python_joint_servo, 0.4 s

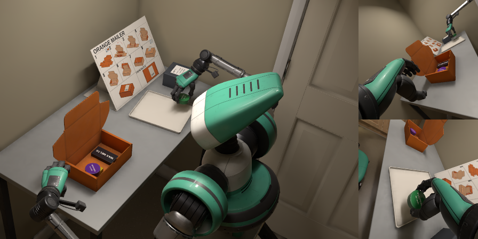R joints 41 82 -29 75 119 -79 -74, 472 -499 874, 1 1 -100, 50 87 1, 49, tips 15 15 124, 24 78 125, 6 79 125, -10 40 59, -21 41 53. L joints 22 42 15 106 102 -77 -48, 504 261 965, 28 -51 -82, -40 71 -58, 57, tips 14 -11 124, 21 -83 125, 4 -83 125, -12 -84 121, -27 -86 109. Torso joints 193. Base. Camera -243 1056 2158, 32 -70 -64, -86 -50 12
right.servo_j([0.720, 1.427, -0.500, 1.311, 2.071, -1.370, -1.300])
right.gripper.move(0.049)
right.move_thumb(0.015, 0.015, 0.124)
right.move_index(0.024, 0.078, 0.125)
right.move_middle(0.006, 0.079, 0.125)
right.move_ring(-0.010, 0.040, 0.059)
right.move_little(-0.021, 0.041, 0.053)
left.servo_j([0.388, 0.726, 0.259, 1.851, 1.786, -1.344, -0.845])
left.gripper.move(0.057)
left.move_thumb(0.014, -0.011, 0.124)
left.move_index(0.021, -0.083, 0.125)
left.move_middle(0.004, -0.083, 0.125)
left.move_ring(-0.012, -0.084, 0.121)
left.move_little(-0.027, -0.086, 0.109)
torso.move(0.193)
base.move(0.000, 0.000, 0.000)

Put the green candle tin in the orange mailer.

right.servo_j([0.725, 1.434, -0.494, 1.324, 2.072, -1.377, -1.283])
right.gripper.move(0.034)
right.move_thumb(0.017, 0.044, 0.117)
right.move_index(0.022, 0.062, 0.122)
right.move_middle(0.006, 0.063, 0.121)
right.move_ring(-0.010, 0.041, 0.057)
right.move_little(-0.021, 0.042, 0.051)
left.servo_j([0.387, 0.726, 0.260, 1.851, 1.786, -1.345, -0.845])
left.move_thumb(0.015, -0.011, 0.124)
left.move_index(0.021, -0.084, 0.125)
